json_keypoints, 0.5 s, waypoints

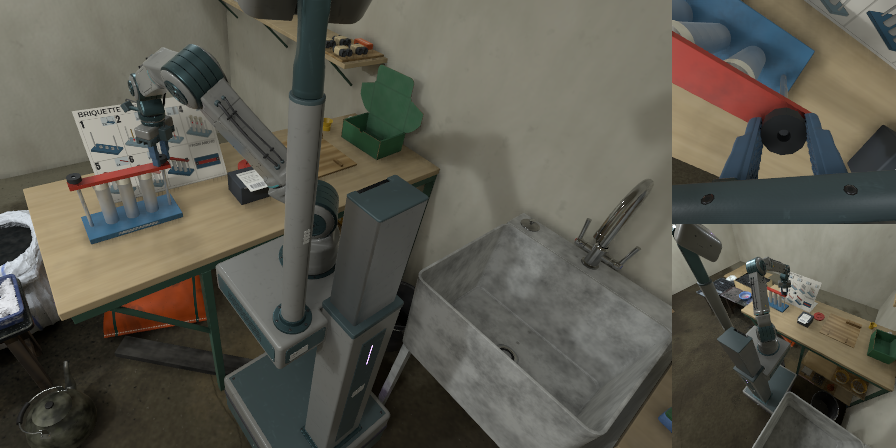R 581 182 197, 0 0 -100, 55 -83 0, 34. Base. Camera -500 478 866, 54 -54 -65, -63 -77 11
{"arm": {"points": [580.3, 182.5, 316.6, 565.5, 204.8, 196.6, 595.5, 159.7, 196.7]}, "base": [0.0, 0.0, 0.000]}

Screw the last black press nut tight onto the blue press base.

{"arm": {"points": [579.7, 182.5, 317.5, 560.8, 210.9, 197.4, 600.4, 154.1, 197.7]}}
